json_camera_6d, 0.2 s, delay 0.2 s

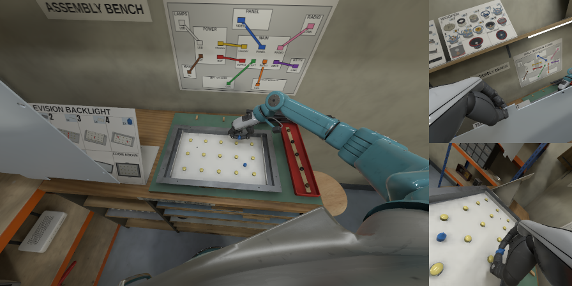R 104 -19 704, -5 62 78, -100 -10 1, 2, tips 18 33 106, 18 58 108, 7 44 64. L -449 -106 148, 40 45 80, 0 87 -50, 0, tips 14 -42 124, 20 -53 125, 3 -54 125. Base. Head -20 52. Camera 612, 0 -62 -79
{"right": {"position": [0.104, -0.019, 0.704], "rotation": [-0.081, 0.781, -0.620, -0.995, -0.096, 0.009], "gripper": 0.002, "thumb": [0.018, 0.033, 0.106], "index": [0.018, 0.058, 0.108], "middle": [0.007, 0.044, 0.064]}, "left": {"position": [-0.449, -0.106, 0.148], "rotation": [0.916, -0.200, -0.348, 0.002, 0.869, -0.495], "gripper": 0.000, "thumb": [0.014, -0.042, 0.124], "index": [0.020, -0.053, 0.125], "middle": [0.003, -0.054, 0.125]}, "base": [0.000, 0.000, 0.000], "head": [-0.348, 0.906]}

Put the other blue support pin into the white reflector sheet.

{"right": {"position": [0.008, -0.013, 0.700], "rotation": [-0.081, 0.782, -0.618, -0.995, -0.098, 0.006], "gripper": 0.000, "thumb": [0.018, 0.039, 0.103], "index": [0.020, 0.050, 0.104], "middle": [0.007, 0.045, 0.063]}, "left": {"position": [-0.449, -0.106, 0.147], "rotation": [0.916, -0.200, -0.349, 0.002, 0.869, -0.494], "gripper": 0.000, "thumb": [0.018, -0.067, 0.112], "index": [0.019, -0.033, 0.115], "middle": [0.004, -0.047, 0.121]}, "base": [0.000, 0.000, 0.000], "head": [-0.346, 0.906]}
